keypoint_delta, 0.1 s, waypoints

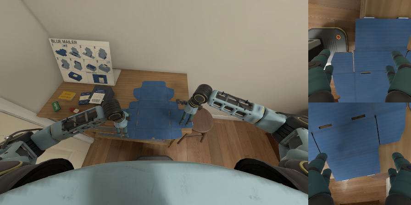R 192 590 284, -11 99 3, 23 0 97, 112, tips 19 -70 128, 19 71 128, -19 70 128, -19 -70 128. L -168 587 211, 0 100 7, 2 -7 100, 112, tips 18 69 129, 19 -66 130, -19 -66 130, -19 66 130. Base. Head 0 58. Camera 1424, 0 85 53, 100 0 0

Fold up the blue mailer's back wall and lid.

R514492526433485522496502497t500503503i500496502m500498501r500503502 L561529401499423580499525609t500497502i500499500m500499500r500500500 B500500500 E501500
